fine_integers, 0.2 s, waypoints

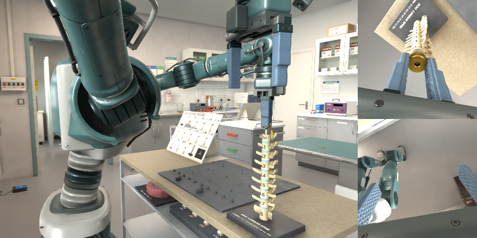R 257 -384 1255, 0 0 -100, 0 -100 0, 110. L 460 -162 1153, 0 0 -100, 77 63 0, 23. Base. Camera 3 -739 1233, 32 94 -10, 95 -32 -1
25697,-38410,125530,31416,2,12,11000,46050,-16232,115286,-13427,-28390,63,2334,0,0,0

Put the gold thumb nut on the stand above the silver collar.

25755,-38394,125549,31414,2,3,11000,46059,-16149,115241,-13354,-28423,61,3234,27,-18,8
